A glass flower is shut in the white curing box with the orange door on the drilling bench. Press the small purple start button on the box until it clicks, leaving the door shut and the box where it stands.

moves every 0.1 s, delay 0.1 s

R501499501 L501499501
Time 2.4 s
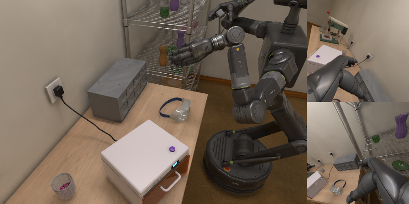C539 R595595556460551424411498545096t515488623i521606624m504606625r487607622l472604602e638626638 L526595455422538549553500585096t515512623i521394624m504394625r487393622l472396602e596639409

Lt507496501i500497499m500499500
Lt537474501i501491496m500491499r500496499
Lt557443487i503475486m500478495r499487495l497496497
Lt549419466i505470479m500462483r497472485l494491493
Lt509414453i504473478m500465480r496470480l490484486
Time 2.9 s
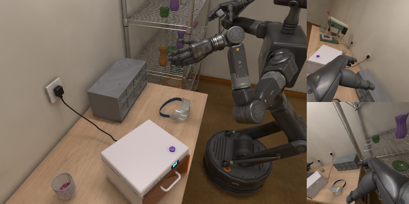C539 R595595556460551424411498545096t515488623i521606624m504606625r487607622l472604602e638626638 L526595455422538549553500585088t554487623i522384620m504383624r487388620l471395602e596639409

Lt485441465i503485485m501479484l491484485
Lt480470482i501495495m501492492r498491492l495493493
Li499500500m500500499l498498497
Lt496506505i493523517m499525515r500511509l499501501
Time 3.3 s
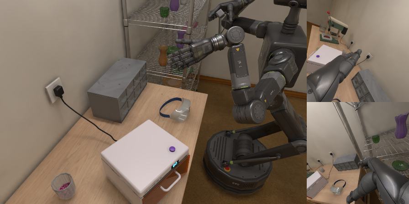C539 R595595556460551424411498545096t515488623i521606624m504606625r487607622l472604602e638626638 L526595455422538549553500585031t563401577i526361602m505349606r483358600l462380590e596639409

Lt492521512i491557526m499575515r502552521l502523512
Lt483535511i493577518m501599479r506591498l510562506
Lt471543501i497560504m503571454r506583459l515574476
Lt473535495m502529460r504545450l511549456
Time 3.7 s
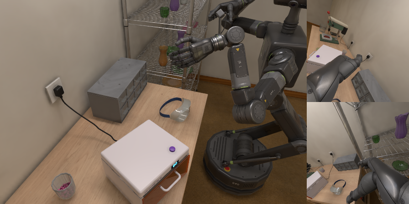C539 R595595556460551424411498545096t515488623i521606624m504606625r487607622l472604602e638626638 L526595455422538549553500585000t550418588i516417629m504428619r487415619l466412605e596639409

Lt482521494i501509498l507516468
Lt491510497i501503499m500502493l503501488
Lt497502497i501504499m500500495r500500495l501500495
L501501495498499499500t499501498i500503499
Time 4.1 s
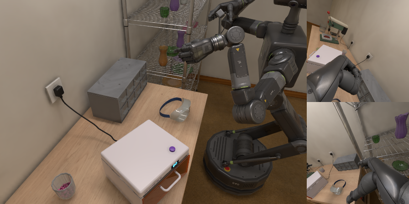C539 R595595556460551424411498545096t515488623i521606624m504606625r487607622l472604602e638626638 L526595455422538549553500585000t523455583i517450625m506457577r490460569l478462563e596639409

L500506485495498497500t499501498
L500513472491496495500i500501500
L499520461487494492500t498501499
L499523453484493491500i500501500
